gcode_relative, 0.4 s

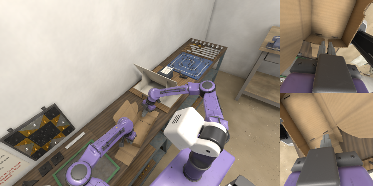R 538 -177 64, 12 47 -87, 99 -2 12, 0. L 446 34 66, 0 0 -100, -95 -31 0, 12. Base. Camera 27 213 976, 56 -41 -72, -66 -74 -9

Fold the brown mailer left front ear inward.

T1 G91 G1 X0.0 Y0.0 Z0.0 A0.0 B0.0 C0.0 S0.2
T2 G91 G1 X0.2 Y-0.3 Z-7.3 A0.0 B-0.2 C-0.1 S6.7
